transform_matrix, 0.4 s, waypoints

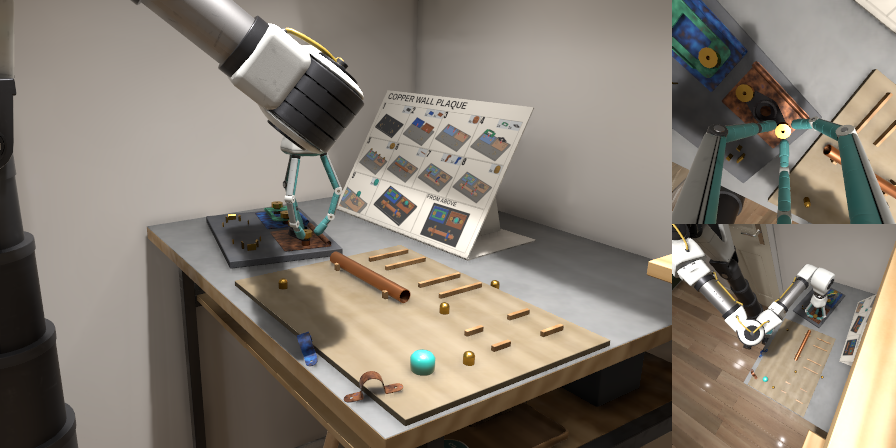R 512 -109 48, 0 0 -100, -20 -98 0, 27, tips 0 -20 199, 18 9 200, -17 11 199. Base. Camera -274 -927 406, 69 66 -29, 69 -73 -1
matrix: 0.980 -0.197 -0.001 0.512 -0.197 -0.980 -0.002 -0.109 -0.001 0.002 -1.000 0.048; gripper: 0.027; thumb: 0.000 -0.020 0.199; index: 0.018 0.009 0.200; middle: -0.017 0.011 0.199
base: 0.000 0.000 0.000

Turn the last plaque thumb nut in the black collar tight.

matrix: 0.902 0.432 -0.001 0.512 0.432 -0.902 -0.002 -0.109 -0.002 0.001 -1.000 0.052; gripper: 0.028; index: 0.018 0.009 0.199; middle: -0.018 0.011 0.199
